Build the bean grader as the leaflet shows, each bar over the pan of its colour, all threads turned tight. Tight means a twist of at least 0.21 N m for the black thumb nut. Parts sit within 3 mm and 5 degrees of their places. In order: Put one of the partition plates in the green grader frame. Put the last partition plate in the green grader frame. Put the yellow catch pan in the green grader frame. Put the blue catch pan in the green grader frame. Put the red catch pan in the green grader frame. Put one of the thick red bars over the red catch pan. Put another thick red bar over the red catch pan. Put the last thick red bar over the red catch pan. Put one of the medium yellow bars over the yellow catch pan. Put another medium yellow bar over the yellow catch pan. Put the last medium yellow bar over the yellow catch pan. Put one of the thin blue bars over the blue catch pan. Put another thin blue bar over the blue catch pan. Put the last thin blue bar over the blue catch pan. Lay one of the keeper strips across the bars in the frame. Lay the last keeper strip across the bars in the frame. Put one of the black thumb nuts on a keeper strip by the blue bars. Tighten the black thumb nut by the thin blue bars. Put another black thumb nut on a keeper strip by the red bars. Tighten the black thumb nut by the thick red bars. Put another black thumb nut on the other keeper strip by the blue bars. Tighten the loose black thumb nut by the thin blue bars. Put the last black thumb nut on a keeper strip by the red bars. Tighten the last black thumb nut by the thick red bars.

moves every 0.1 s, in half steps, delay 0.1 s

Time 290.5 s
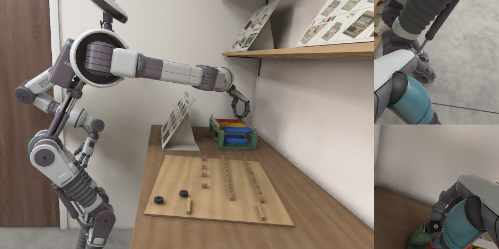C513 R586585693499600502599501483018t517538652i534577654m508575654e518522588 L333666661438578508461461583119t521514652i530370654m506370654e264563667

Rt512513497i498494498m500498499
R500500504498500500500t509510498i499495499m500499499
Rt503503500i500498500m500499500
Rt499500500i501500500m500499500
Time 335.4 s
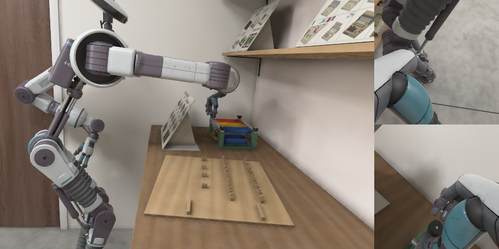C513 R541584690498600506467494594045t522526653i534590655m509591655e528517556 L333666661438578508461461583119t521514652i530370654m506370654e264562667

hold
hold
hold
R477502513
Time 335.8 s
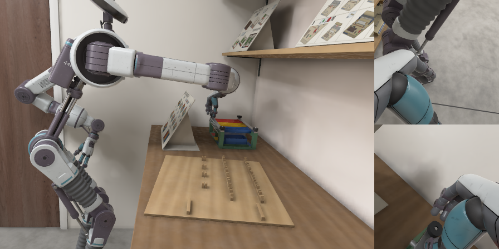C513 R541584690498600507467492594045t522526653i534590655m509591655e528518555 L333666661438578508461461583119t521514652i530370654m506370654e264562667

R458502529
R458500541e496494530
R477498545e494494538
R499500546t498508499e493502543
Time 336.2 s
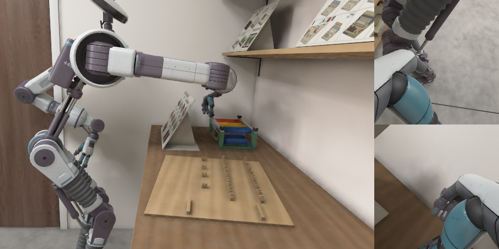C513 R534584695498600507467493594052t524518654i534590655m509591655e528518558 L333666661438578508461460583119t521514652i530370654m506370654e264563667

R524500539t496509499e490508541
R543500521t493507499e492508527
R552500499t491502500e497508510
R541504474t492497500e503508484
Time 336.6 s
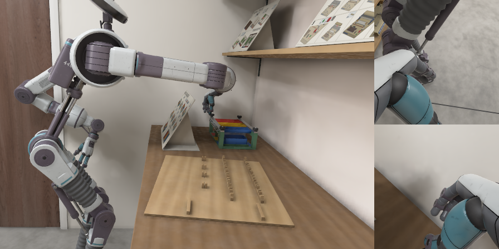C513 R538583703498600507467493594038t524532652i534590655m509591655e526518567 L333666661438578508461461583119t521514652i530370654m506370654e264562667

R526504458t495493501e508504465
R503504454502500500500t498490501e509500453
R480502459t502489502e509496451
R461500476t506491502e506494468
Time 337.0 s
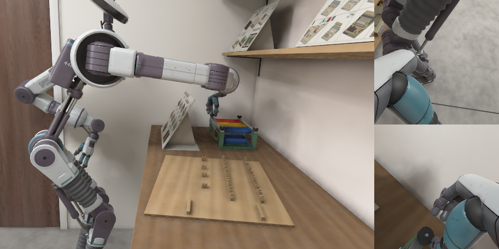C513 R542584695498600508467492594042t513528652i534590655m509591655e527519561 L333666661438578508461461583119t521514652i530370654m506370654e264563667

R454502499t509495501e504494492
R461500524t510500501e499496516
R476502539t508505500e494500534
R501500544t505510500e491504545
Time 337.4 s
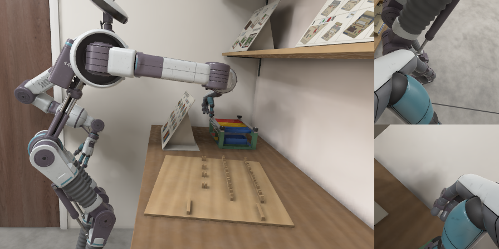C513 R534584696498600508467492594056t523515654i534590655m509591655e528518558 L333666660438578508461460583119t521514652i530370654m506370654e264563667

R522500539t500512499e491506545
R539502520t495511499e494510530
R550502499e499510514
R545502475t491499500e503508488
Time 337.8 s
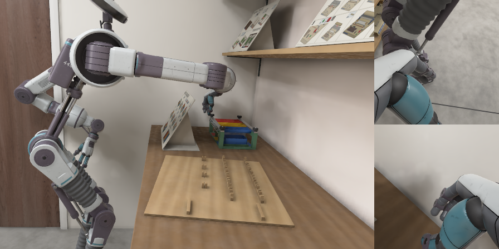C513 R537584702497600507467492594038t530532653i534590655m509591655e526519566 L333666661438578508461461583119t521514652i530370654m506370654e264563666

R530504458t490494500e508504469
R505504452t492487501e509500453
R481506455t497482503e509498451
R462506472t503481503e506496468
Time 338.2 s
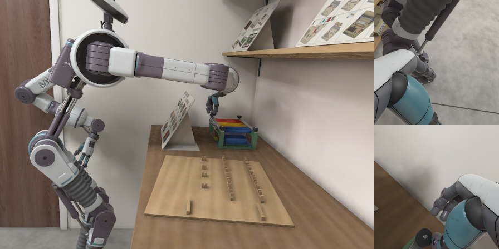C513 R542583696498600508467492594034t511536650i534590655m509591655e527519562 L333666661438578508461461583119t521514652i530370654m506370654e264563667

R452506495t508486503e503496488
R459502523t511495501e499498514
R476500539t510502501e494500534
R499500546t508508500e491504545
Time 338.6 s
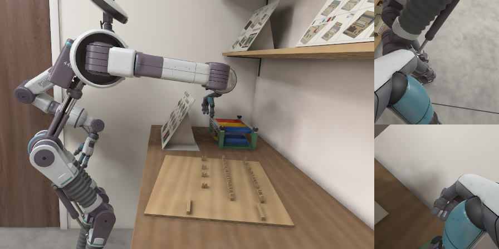C513 R534584695498600508467492594059t520511654i534590655m509591655e528518558 L333666660438578508461460583119t521514652i530370654m506370654e264563667

R522502541t502513500e491508545
R539504522t496513499e494510530
R550500499t490512499e496508508
R547500477t487505499e501506486
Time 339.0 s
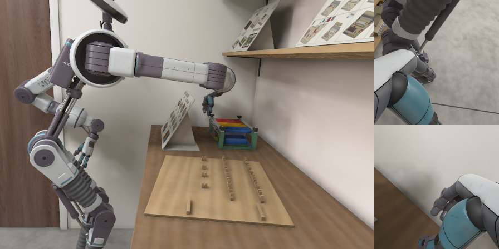C513 R537584702497600507467492594042t533528653i534590655m509591655e526519566 L333666661438578508461461583119t521514652i530370654m506370654e264563667

R532506458t489497500e506506466
R505508452500498500500t491490501e509504455
R483506455t496483503e509498453
R462506472t502479504e506496466
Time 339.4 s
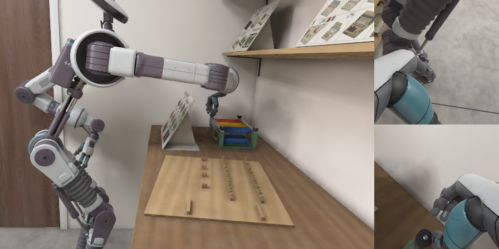C513 R542584696498600508467492594030t513541649i534590655m509591655e527519562 L333666661437578508461461583119t521514652i530370654m506370654e264562667

R451506491t509480505e503496484
R455508519t515489503e499500512
R472502540t514500502e494500532
R499502546t510507500e491504545
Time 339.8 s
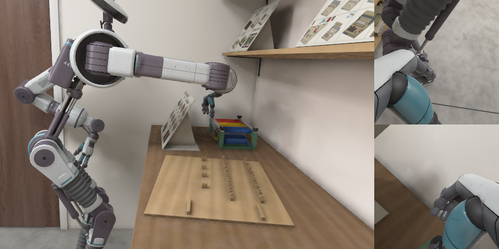C513 R534584695498600508467492594059t519511654i534590655m509591655e528518558 L333666660438578508461460583119t521514652i530370654m506370654e264563667

R522502541t504512500e491508545
R541502522t498513499e494512530
R550502501t495513499e497510510
R547502477t490507499
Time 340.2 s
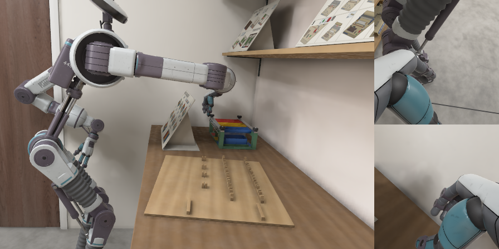C513 R537584702497600507467492594044t537526653i534590655m509591655e526519566 L333666661438578508461461583119t521514652i530370654m506370654e264563667

R533504456t489497500
R513504439t487489502
R496502434t486480504
R497500446t489468506
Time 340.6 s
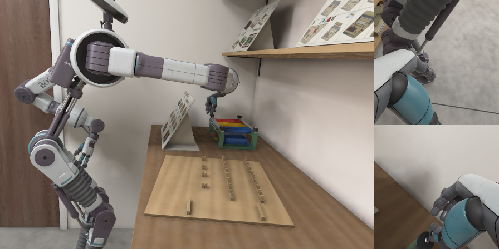C513 R540584696497600508467491594016t523554646i534590655m509591655e527520562 L333667661438578508461461583119t521514652i530370654m506370654e264562666

Rt493457508
Rt495448508
Rt495442508
Rt495440505
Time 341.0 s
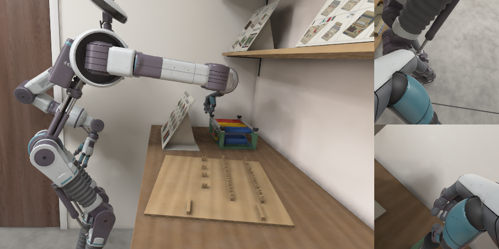C513 R539581692498600509467491594030t520540650i534590655m509591655e528518555 L333666661438578508461461583119t521514652i530370654m506370654e264562667

R515522483t497453502
R508492496t504508500e501488490
R502482496t505526501
R496498502t504527501
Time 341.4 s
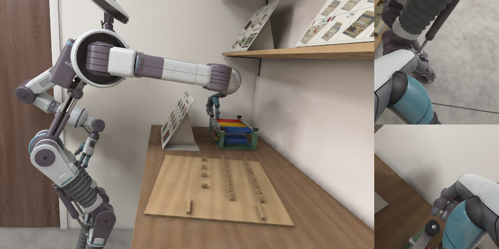C513 R542583689498600508467492594066t518504653i534590655m509591655e528519554 L334666661437578508462460583119t521514652i530370654m506370654e265562667

R496514506
R500514506
hold
Rt500501500
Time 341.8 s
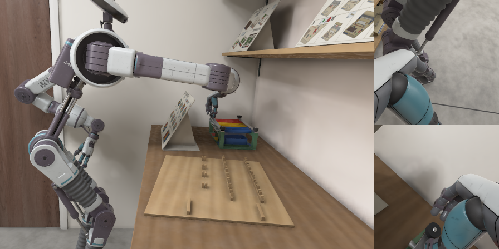C513 R541584690498600508467492594046t521524654i534590655m509591655e528519555 L333666661438578508461461583119t521514652i530370654m506370654e264562667

hold
hold
R477502509
R455504523500498500500
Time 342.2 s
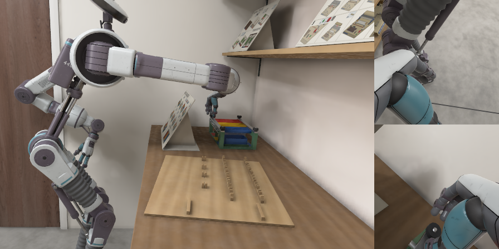C513 R540584690498600508467492594046t521525654i534590655m509591655e528519555 L333666661438578508461461583119t521514652i530370654m506370654e264562667

R456504537e498492530
R473502546
R501502548t500508499
R525502543t497510499
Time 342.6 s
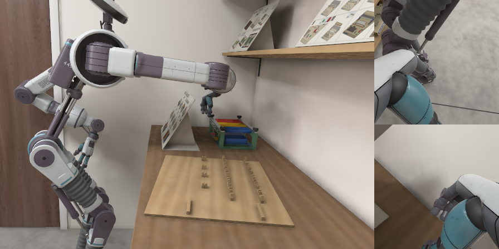C513 R533584697498600507466492594050t525520654i534590655m509591655e528518560 L333666660438578508461460583119t521514652i530370654m506370654e264563667

R545502521t494507499
R552502499t493502499
R543502473t494498500
R525502456t495494500e508498463
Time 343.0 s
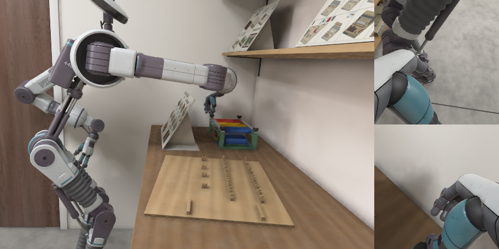C513 R541584700497600508466492594036t520534652i534590655m509591655e526521566 L333666661438578508461461583119t521514652i530370654m506370654e264563667

R505500442t498491501
R488496441t501489501
R486498459t506490502
Rt505495501
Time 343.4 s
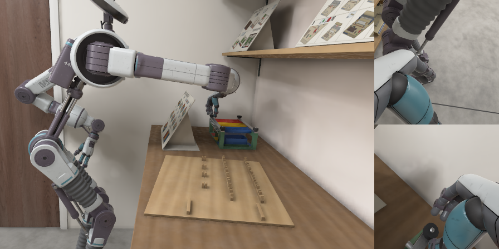C513 R541584691498600508466492594045t517526652i534590655m509591655e528519557 L333666661438578508461461583119t521514652i530370654m506370654e264563667

Rt503500501
R500502502t502502500
R496502502
R477502511
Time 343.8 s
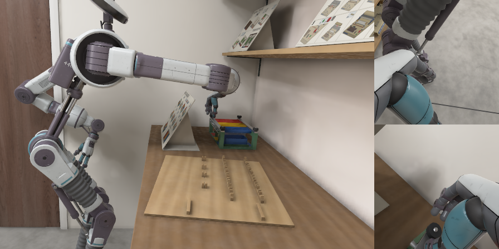C513 R540584690498600508466492594046t521524653i534590655m509591655e528519554 L333666661438578508461461583119t521514652i530370654m506370654e264563667

R457504525
R458504539498500500500e496490532
R473502548t501505500e493490545
R503502550t499506500e491500549
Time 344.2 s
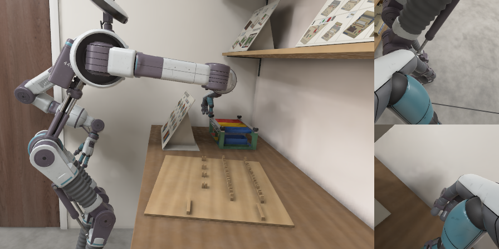C513 R533584696497600507466493594052t525519654i534590655m509591655e527518560 L333666661438578508461460583119t521514652i530370654m506370654e264563667

R527502544t496509499e489508547
R545504521t494506499
R554500499t494502499
R544504471t495499500
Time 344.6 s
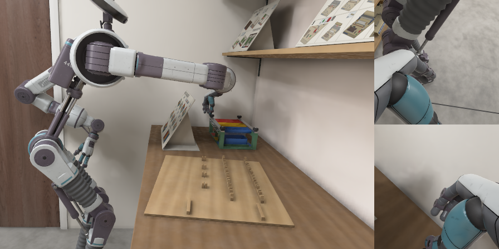C513 R538584702497600507466493594040t522530653i534590655m509591655e526519567 L333666661438578508461461583119t521514652i530370654m506370654e264562667

R527500454t497495501
R501496444t499494501
R483494443t502493501e512488435
R484496463t504495501
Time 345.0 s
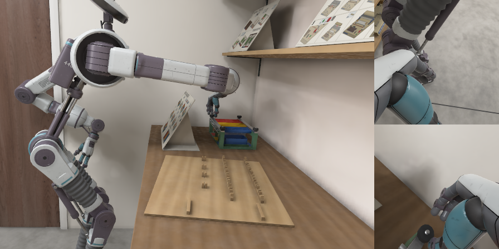C513 R542585693498600507466493594043t516527653i534590655m509591655e527520561 L333666661438578508461461583119t521514652i530370654m506370654e264562667

R493496486t504498500
Rt502500500
hold
Rt501501500
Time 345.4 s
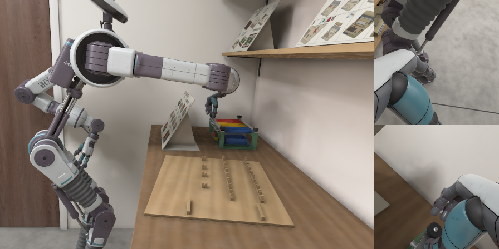C513 R540584690498600507466493594046t521524653i534590655m509591655e528519555 L333666661438578508461461583119t521514652i530370654m506370654e264562667

hold
hold
R500500500
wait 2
R502502496494500496500t500504500i500496500m500496500
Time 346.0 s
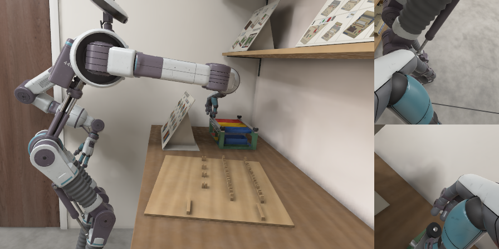C513 R541584690498600507466493594045t521525653i534590655m509591655e528519555 L333666661438578508461461583119t521514652i530370654m506370654e264562667

R502504494488496495500i500498500m500498500
R502502496490478495500t501511498i499495499m500495498
R500502498496456498500t500501500i500499500m500498500
R502502500500444500500t500504499i500497499m500497499e489518555
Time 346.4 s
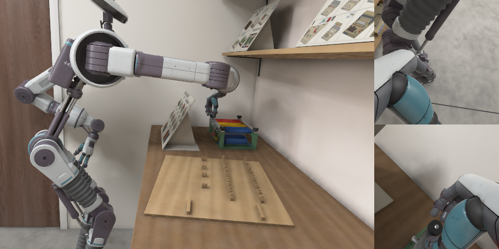C513 R541584689500600501460499592038t522530653i534588654m509588654e528518558 L333666661438578508461460583119t521514652i530370654m506370654e264562667

R502502502500446502500t500508498i500495499m500495499
R502498502500466500500t499498500i500500501m500500501
R498500502498486500500i500502501m500502501
Rt499493502m500503501
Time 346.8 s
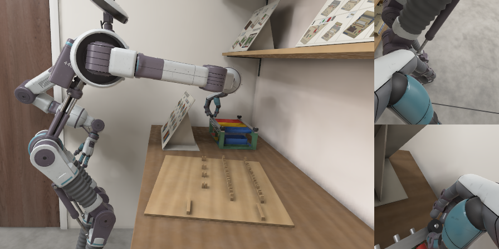C513 R541585689500600502431498573027t522536652i534583654m509584653e526521568 L333666661437578508461461583119t521514652i530370654m506370654e264563667

hold
hold
R500500500
R500500500
hold
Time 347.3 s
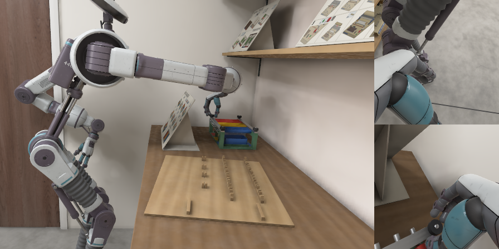C513 R541585689500600501430499572037t521529654i534587655m509587654e525521569 L333666661438578508461461583119t521514652i530370654m506370654e264563667

hold
R500502500500478500500t501506500i500496500m500497500
R500502502500454500500t501507500i500493500m500493500
R500502504500442500500t500507500i500495500m500490500
R500500504498442500500t500505500i500495500m500495500e471492584
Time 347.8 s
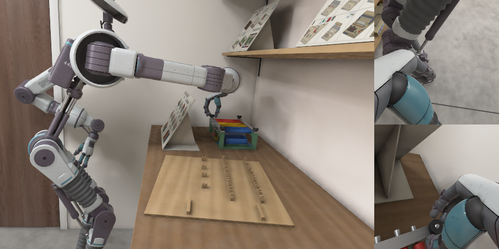C513 R541585689500600502420499560030t521533654i534583655m509584654e524522574 L333666660438578508461460583119t521514652i530370654m506370654e264563667

R500500502498442500500t500502500i500498500m500499500
R500498500498446500500t501509497i499495499m500497498
R500500500498464500500t501518494i499492497m499493496
Rt502521493i498490497m499491496
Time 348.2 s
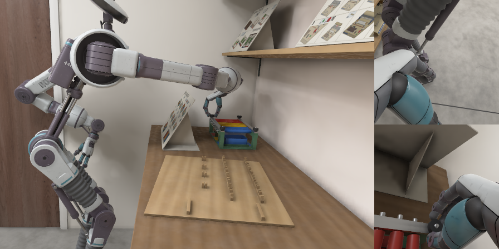C513 R541585689499600502402498520022t522537653i534580655m509579654e516521593 L333666661438578508461460583119t521514652i530370654m506370654e264563667

R500498500t501519494
Rt501517495m500493498
Rt500514497i499491498m500494499
Rt500514496
